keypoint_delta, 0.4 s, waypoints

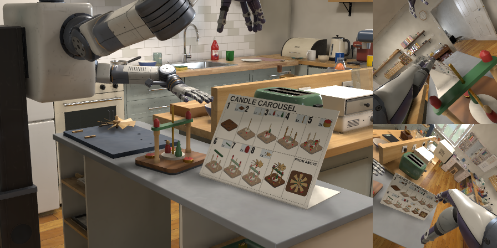R 137 58 1396, 0 100 0, 80 0 60, 96, tips 15 -12 123, 21 106 124, 4 106 125, -13 107 122, -28 104 102. L 18 391 1805, 27 88 -38, -50 47 73, 29, tips 56 -104 75, 27 -143 97, 4 -153 102, -18 -145 97, -40 -123 85. Base. Camera 563, 0 23 97, 100 0 0

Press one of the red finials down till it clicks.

R500500500 L500547500502497496498501503t498499500i500500500m500500500r500501500l500500500 B500500500
